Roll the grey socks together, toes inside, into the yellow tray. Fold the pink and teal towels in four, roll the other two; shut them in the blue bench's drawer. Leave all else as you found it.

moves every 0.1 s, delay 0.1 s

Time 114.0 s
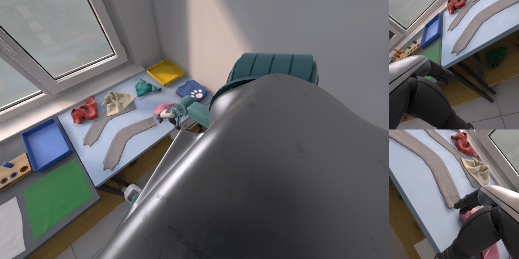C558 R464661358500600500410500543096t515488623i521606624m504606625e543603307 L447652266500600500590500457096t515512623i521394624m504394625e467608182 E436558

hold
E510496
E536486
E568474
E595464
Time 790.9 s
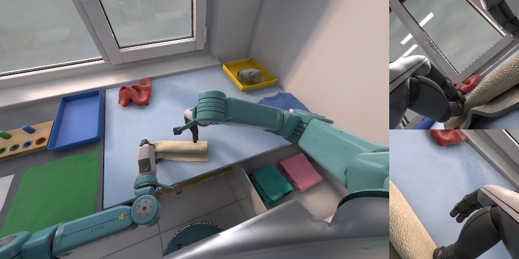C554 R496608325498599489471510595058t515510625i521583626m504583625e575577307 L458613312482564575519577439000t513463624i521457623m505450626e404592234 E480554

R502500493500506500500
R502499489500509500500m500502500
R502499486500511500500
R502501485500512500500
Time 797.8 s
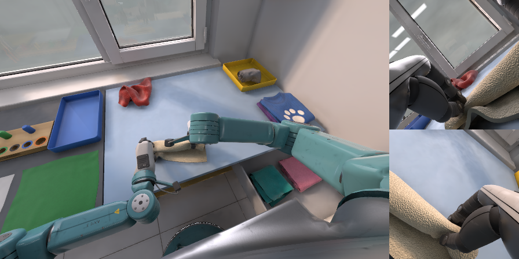C554 R497614318496599489494511599006t515531625i522553626m504553626e571583303 L457613313484572568521569431000t513463624i521457623m505451626e403590235 E480554

R496500515500492500500 L497497508486500496500
R496500516500492500500 L497497508486500496500
R496500516500492500500 L498498508486500496500
R497500515501492500500 L498498508487500496500
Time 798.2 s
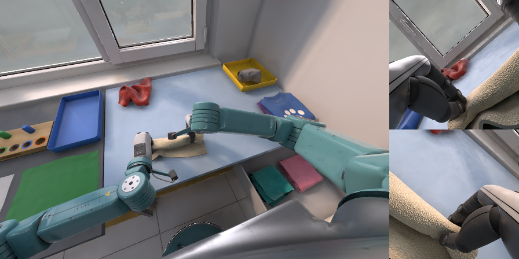C554 R495614323497599488483511598006t516531625i522553626m504552626e573580305 L456612316488583554525555420000t513463624i521457623m505451626e401587239 E480554

R497500514500492501500 L497499508487500496500e498490512
R497500512500494501500 L497499507489500496500
R498500510500495500500 L499499505492500497500
hold
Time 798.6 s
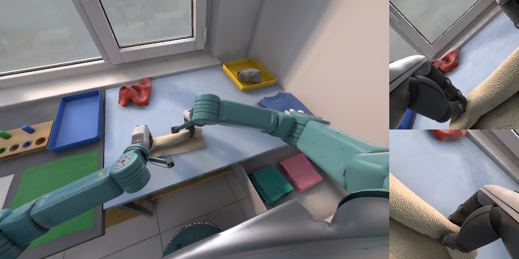C554 R494614330498599488472511595006t516531625i522553626m505552626e574578306 L456612318494593536528537411000t513463624i521457623m505451626e401584243 E480554

hold
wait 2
R500500500
L499500501498500499500t503488496i499503498m500504497
L498500502495500498500t503497499i501493502m499495499
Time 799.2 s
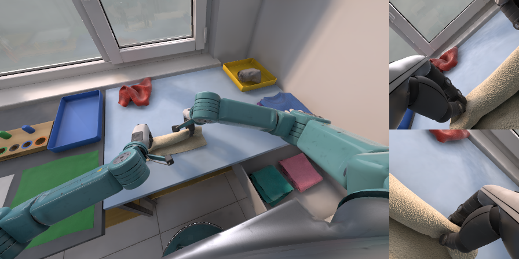C554 R494614331498599488471510595006t516531625i522553626m505552626e574578307 L456612319495594535528535410000t513463624i521457623m505451626e401583244 E480554

L498499504493500498500t502506500i501480504m500490499
L499498504492500498500t502510501i501480503m500485501
L499497503492500498500t501510501i500484501m500487501
L500497502492500497500i499491499m500492500
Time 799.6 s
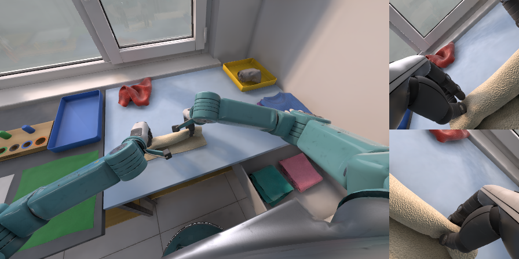C554 R494614331498599488471510595006t516531625i522553626m505552626e574578307 L455612320497597526529526408010t515467624i522442626m504441625e401582246 E480554

L500497503492500497500t500502500
L499497503492500498500
L499498502494501499500
L500498501497500499500
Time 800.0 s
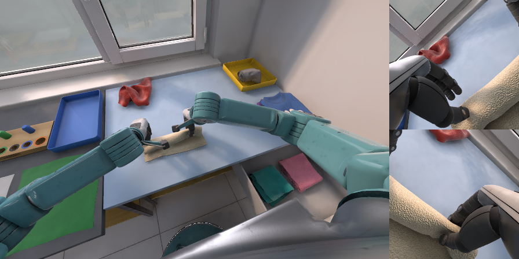C554 R494614331498599488471510595006t516531625i522553626m505552626e574578307 L455611320501599514529513405024t515473624i521434625m504433625e402580249 E480554

hold
hold
hold
L500499499498501499500t500505500i500495500m500495500
